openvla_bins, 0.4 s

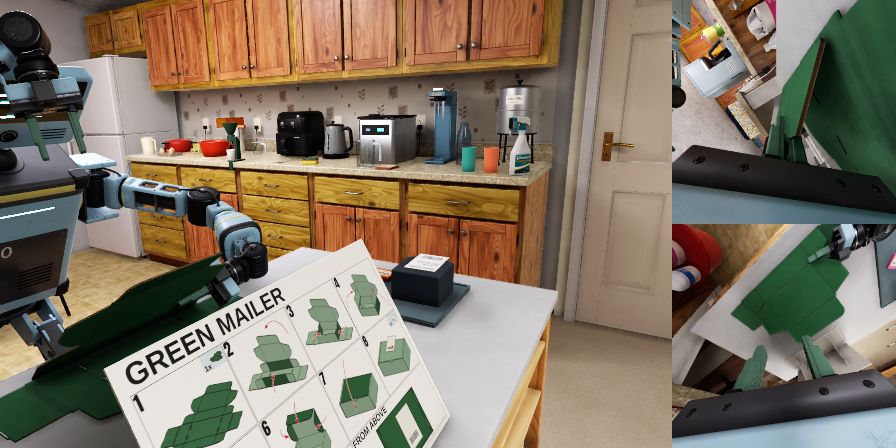R -494 -134 838, 30 95 5, 83 -29 48, 50. L -345 170 1033, -67 38 -64, 61 77 -18, 3. Base. Camera 469, -3 -97 -25

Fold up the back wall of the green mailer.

137 142 144 161 206 153 115 114 114 134 88 146 66 0 128 128 128
